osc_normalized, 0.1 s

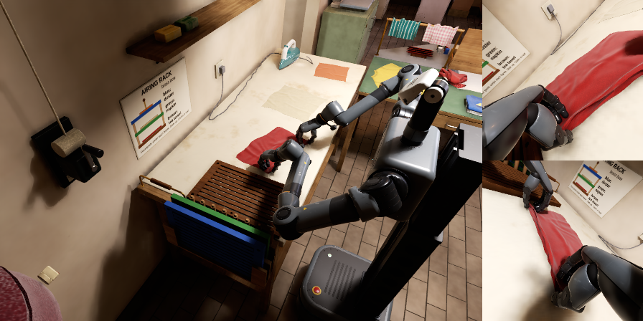R 457 -291 867, 2 2 -100, 91 42 3, 24, tips 16 23 124, 25 63 125, 6 63 125, -14 63 121. L 537 -32 867, 3 -1 -100, -96 27 -3, 22, tips 16 -25 124, 25 -64 125, 6 -63 125, -14 -62 121. Base. Camera 169 936 1885, 35 -64 -69, -88 -48 0

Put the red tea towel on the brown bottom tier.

[0.010, 0.002, -0.002, 0.002, -0.003, 0.000, 0.72, 0.000, 0.010, 0.001, -0.004, -0.009, 0.000, 0.000, -0.010, 0.000, 0.001, -0.010, 0.000, 0.009, -0.001, 0.001, -0.004, -0.009, -0.001, 0.76, 0.002, -0.009, 0.001, -0.001, 0.010, 0.000, 0.000, 0.010, 0.000, 0.001, 0.010, 0.000, 0.000, 0.000, 0.000]
